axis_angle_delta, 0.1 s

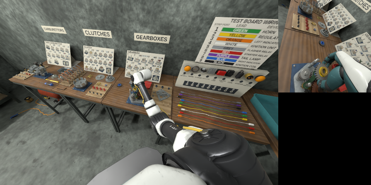R 593 -292 128, -1 0 -100, 99 15 -1, 45, tips 15 16 124, 23 77 125, 6 76 125, -10 40 59, -21 39 54. Base. Head -29 46. Camera 65 -43 688, 61 -33 -72, -48 -88 0

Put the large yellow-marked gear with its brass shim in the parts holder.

position: -0.2 -0.1 2.3; rotation: -0.17 -0.35 -0.92 1.1; gripper: 3.1; thumb: 0.3 2.9 -0.7; index: -0.2 -1.6 -0.3; middle: 0.0 -1.4 -0.4; ring: 0.0 0.0 -0.1; little: 0.0 0.1 -0.2
base: 0.0 0.0 0.0
